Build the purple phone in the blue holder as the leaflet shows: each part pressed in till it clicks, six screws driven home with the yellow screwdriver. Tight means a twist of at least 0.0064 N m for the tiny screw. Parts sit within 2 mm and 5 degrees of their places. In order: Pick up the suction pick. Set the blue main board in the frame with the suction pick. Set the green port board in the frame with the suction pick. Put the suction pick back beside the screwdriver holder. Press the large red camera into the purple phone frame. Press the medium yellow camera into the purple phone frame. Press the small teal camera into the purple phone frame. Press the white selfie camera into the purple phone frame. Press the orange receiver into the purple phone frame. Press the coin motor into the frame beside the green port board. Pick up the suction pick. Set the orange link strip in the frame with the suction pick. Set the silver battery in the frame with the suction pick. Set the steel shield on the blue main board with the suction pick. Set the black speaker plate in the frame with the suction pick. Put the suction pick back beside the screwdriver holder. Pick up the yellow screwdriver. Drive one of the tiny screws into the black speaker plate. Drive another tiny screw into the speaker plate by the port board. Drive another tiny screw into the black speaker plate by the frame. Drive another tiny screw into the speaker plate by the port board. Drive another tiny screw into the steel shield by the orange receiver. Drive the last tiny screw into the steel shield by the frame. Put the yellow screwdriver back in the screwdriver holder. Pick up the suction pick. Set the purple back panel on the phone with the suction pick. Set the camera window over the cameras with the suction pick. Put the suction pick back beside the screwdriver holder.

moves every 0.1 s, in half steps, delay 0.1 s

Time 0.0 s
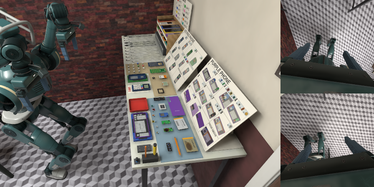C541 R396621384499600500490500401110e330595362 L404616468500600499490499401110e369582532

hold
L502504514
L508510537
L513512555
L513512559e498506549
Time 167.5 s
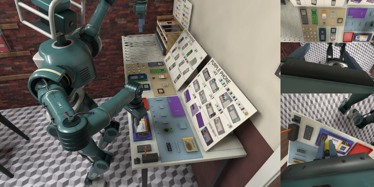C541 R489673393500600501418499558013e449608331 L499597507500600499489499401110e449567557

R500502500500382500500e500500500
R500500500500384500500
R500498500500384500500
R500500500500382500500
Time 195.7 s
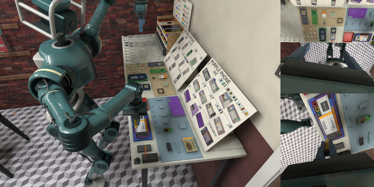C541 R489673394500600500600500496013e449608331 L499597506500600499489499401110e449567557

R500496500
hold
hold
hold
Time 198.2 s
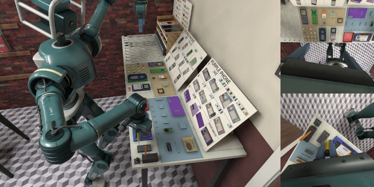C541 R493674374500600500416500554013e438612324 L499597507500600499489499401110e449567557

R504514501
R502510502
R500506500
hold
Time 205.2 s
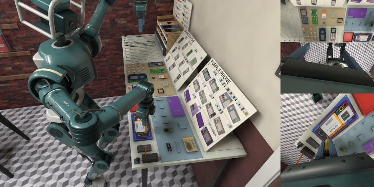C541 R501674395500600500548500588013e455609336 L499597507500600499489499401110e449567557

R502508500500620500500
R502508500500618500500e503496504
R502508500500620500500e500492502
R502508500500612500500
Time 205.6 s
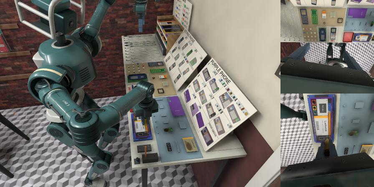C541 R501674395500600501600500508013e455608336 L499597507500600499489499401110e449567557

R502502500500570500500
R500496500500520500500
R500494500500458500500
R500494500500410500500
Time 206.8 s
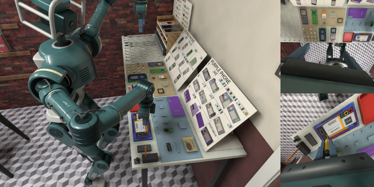C541 R501673395499600501508500600013e455609336 L499597507500600499489499401110e449567557

R500500500500384498500
R500500500500384500500
R500500498500384500500e500500500
R502500500500384500500
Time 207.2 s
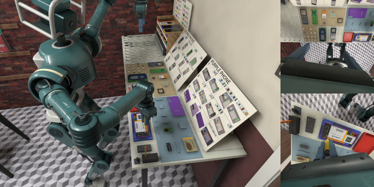C541 R501673395500600500423500564013e455610336 L499597506500600499489499401110e449567557

R502500500500384500500
R500502500500384500500
R500502498500382500500
R500500500500382500500e500500500
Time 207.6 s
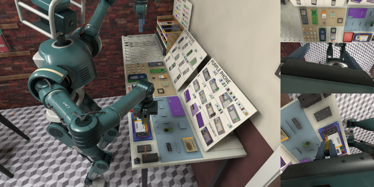C541 R501673395500600500400500495013e455611336 L499597507500600499489499401110e449566557

R502498500500384500500
R500498502500384500500
R500500500500384500500
R500502500500384500500e500500500
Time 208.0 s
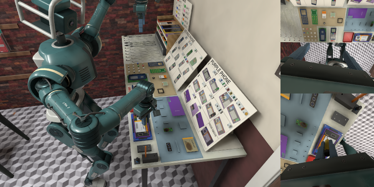C541 R501673395500600500439500421013e455612336 L499597507500600499489499401110e449566557

R500502500500386500500
R500502502500384500500
R500502500500382500500
R500504500500392500500
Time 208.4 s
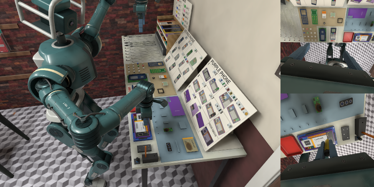C541 R501673395500600501518501402013e455612336 L499597507500600499489499401110e449566557

R500504500500430500500e500500500
hold
R500506500500496500500
R500508500
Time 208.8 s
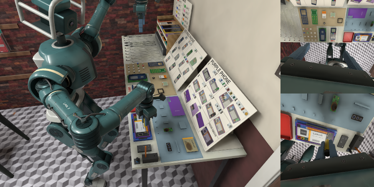C541 R501674395499600501557501418013e455613336 L499597507500600499489499401110e449567557

hold
hold
hold
R500508500
hold
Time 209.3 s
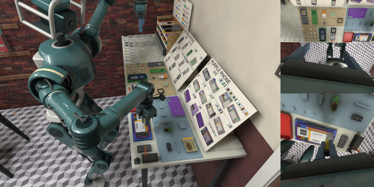C541 R501674395500600500557501418013e455613336 L499597507500600499489499401110e449567557

hold
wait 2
R500508500500548500500
R502508500500596500500
R502508500500616500500e500498500
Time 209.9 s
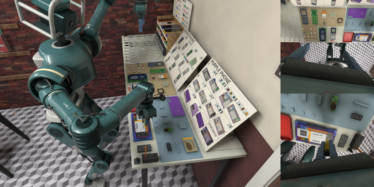C541 R501674395500600500537500407013e455613336 L499597507500600499489499401110e449567557

R502508500500618500500e500496500
R500508498500618500500e498496498
R500508498500620500500
R500508498500618500500
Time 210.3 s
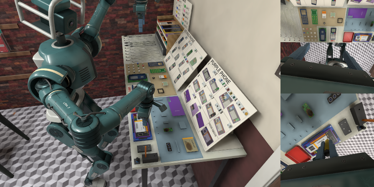C541 R501674395499600500455500411013e455612336 L499597507500600499489499401110e449567557

R500508498500618500500
R500508498500618500500
R500508500500618500500e500498500
R500508500498616500500e500492500
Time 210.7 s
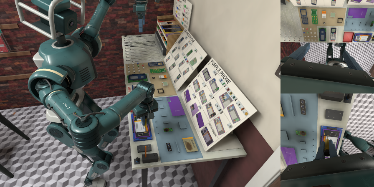C541 R501674395499600501403500476013e455612336 L499597507500600499489499401110e449567557

R500508500498618500500
R500508498500618500500
R500508498500618500500
R500508500500618500500
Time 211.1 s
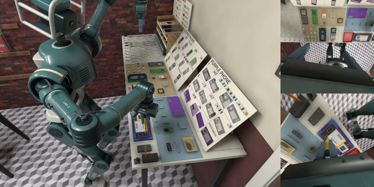C541 R501674395499600500418499557013e455611336 L499597507500600499489499401110e449567557

R500508500500620500500e500498500
R500508500500618500500e500496500
R500508500500618500500e500498500
R500508502500618500500e500498500
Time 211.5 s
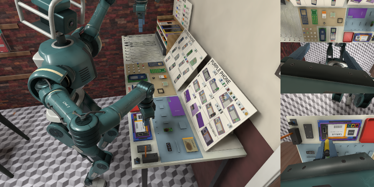C541 R501674395500600500478499598013e455611336 L499597507500600499489499401110e449566557

R500508502500618500500e500498500
R500508502500618500500
R500508500500618500500
R500508500502618500500
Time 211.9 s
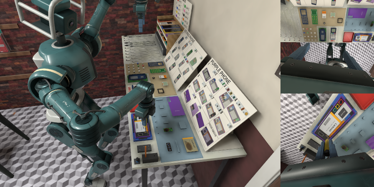C541 R501674395500600500560500580013e456610336 L499597507500600499489499401110e449567557

R500508500502618500500e498496498
R502508502500616500500
R502506502500608500500
R502502500500570500500
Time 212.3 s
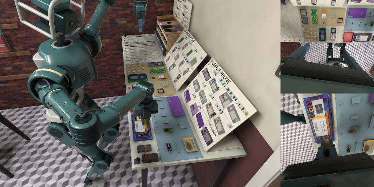C541 R501674395500600500600500508013e456609336 L499597507500600499489499401110e449567557

R500496500502520500500
R500496500502460500500
R500496500500412500500
R500498500500390500500e500498500
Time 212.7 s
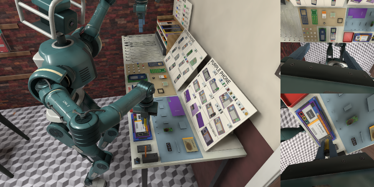C541 R501673395500600501600500500013e455610336 L499597507500600499489499401110e449567557

R500500500500384500500
R498500500500384500500
R498500500500384500500
R500500500500384498500
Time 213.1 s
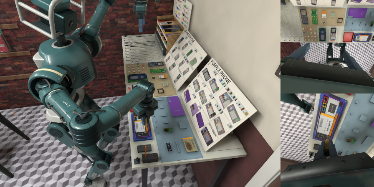C541 R501673395499600500567500574013e455610336 L499597507500600499489499401110e449567557

R500500500500382498500e498498498
R500500498500384500500
R500500500500386500500
R500500500500384500500
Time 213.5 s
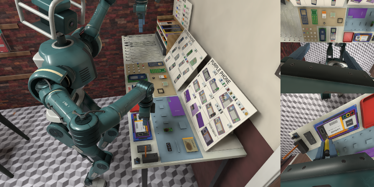C541 R501673395500600500498500600013e455610336 L499597507500600499489499401110e449567557

R500500498500384500500
R500500498500384500500e500500500
R500500500500384500500
R500500500500384500500
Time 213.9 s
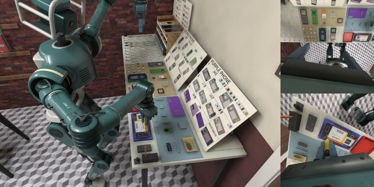C541 R501673394500600500417500556013e455611336 L499597506500600499489499401110e449566557

R500502500500384500500
R502500500500384500500
R502500500500384500500e500500500
R500500500500382500500
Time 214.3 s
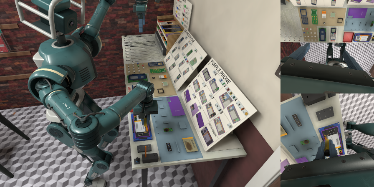C541 R501673395500600500401500485013e455612336 L499597507500600499489499401110e449566557

R500500500500384500500
R500500500500382500500
R500500500500386500500e500498500
R500500500500386500500
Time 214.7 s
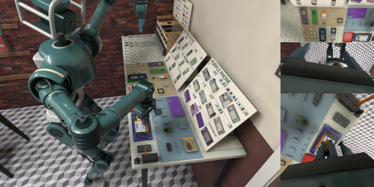C541 R501673395500600501447500415013e455613336 L499597507500600499489499401110e449567557

R500502502500384500500
R500504502500384500500
R502502500500392500500
R500502500500430500500e500498500
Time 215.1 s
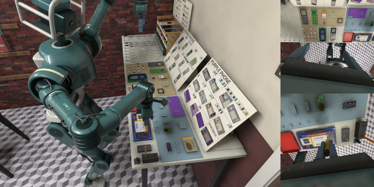C541 R501673395500600501538501407013e455614336 L499597507500600499489499401110e449567557

R500504500500472500500
R500506500
R500508500
hold
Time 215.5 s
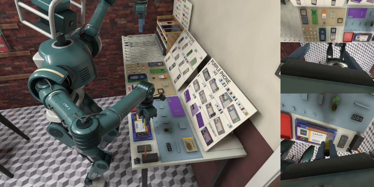C541 R501674395499600501557501418013e455613336 L499597507500600499489499401110e449567557

hold
hold
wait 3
R500508500500548500500
R500508500500596500500
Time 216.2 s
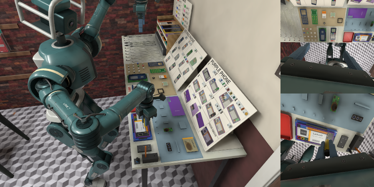C541 R501674395500600500546501411013e455613336 L499597507500600499489499401110e449567557

R500508500500616500500
R500508498500620500500e500500500
R500508498500618500500e498492498
R500508498500618500500
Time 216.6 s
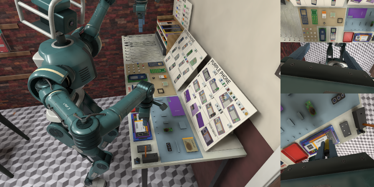C541 R501674395500600500475500403013e455613336 L499597507500600499489499401110e449566557

R500508500500620500500
R500508500500620500500
R500508500500618500500
R500508500500618500500e500498500
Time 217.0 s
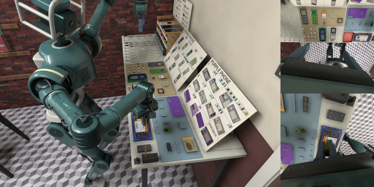C541 R501674395499600500406499466013e456613336 L499597507500600499489499401110e449567557

R500508500500618500500e500496500
R500508500500618500500e500500500
R500508500500618500500e500502500
R500508500500618500500e500500500
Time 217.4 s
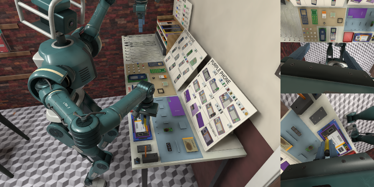C541 R501674395499600500413499548013e456612336 L499597507500600499489499401110e449567557

R500508500500618498500e500500500
R500508500500620498500e498498498
R500508500500618500500
R500508500500618500500
